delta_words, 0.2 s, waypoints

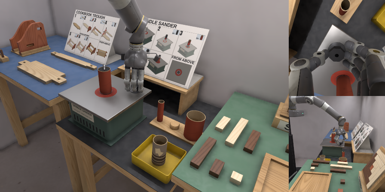R -28 482 875, 0 100 0, -11 0 -99, 38, tips 0 -32 175, 30 29 178, 0 29 178, -30 29 178. Camera 1399, 1 53 85, 100 -3 0

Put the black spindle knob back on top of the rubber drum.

R right 0 close 6t500509498i500496499m500495499r500496499
